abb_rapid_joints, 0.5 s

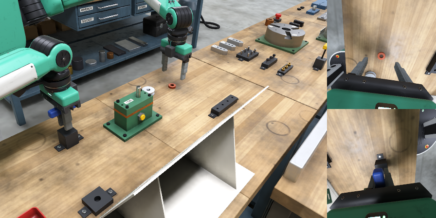R joints 92 26 -86 111 -87 92 9, 494 -37 76, 1 3 -100, -97 23 0, 17. L joints 116 59 -120 94 102 -81 -73, 604 419 67, 0 0 -100, 97 -23 0, 80. Torso joints 534. Camera 985 -468 580, -34 74 -58, 88 46 7
T_ROB_R: MoveAbsJ [92.1,26.4,-85.9,111.4,-87.0,92.2,8.7], vmax, fine, tool0;
T_ROB_R: g_MoveTo 17.1;
T_ROB_L: MoveAbsJ [115.6,59.3,-120.4,93.8,102.2,-81.0,-73.4], vmax, fine, tool0;
T_ROB_L: g_MoveTo 80.0;
Set_torso [533.6];

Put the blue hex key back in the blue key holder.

T_ROB_R: MoveAbsJ [91.4,26.5,-86.3,111.7,-87.9,91.7,8.8], vmax, fine, tool0;
T_ROB_R: g_MoveTo 0.0;
